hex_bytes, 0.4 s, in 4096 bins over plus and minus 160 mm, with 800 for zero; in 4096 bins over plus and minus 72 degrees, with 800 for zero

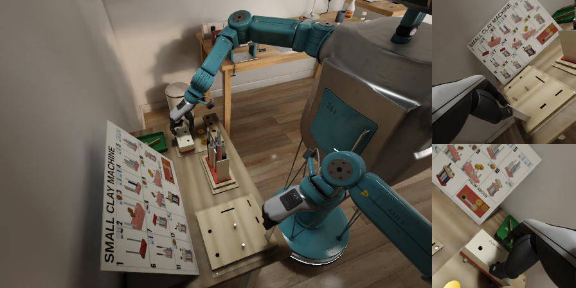R -154 588 640, 1 100 0, -95 0 -33, 32, tips 15 15 125, 15 79 126, 7 44 75. L 131 529 228, 0 100 0, 95 0 32, 0, tips 15 -40 124, 16 -55 125, 6 -44 71. Base. Camera 667, -2 72 69, 100 3 0

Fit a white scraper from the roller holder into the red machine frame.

800800800800800800AB28008008008008008008008008008018056FE800800800FFF8008008007FF80D7F78007FF7D3800800800
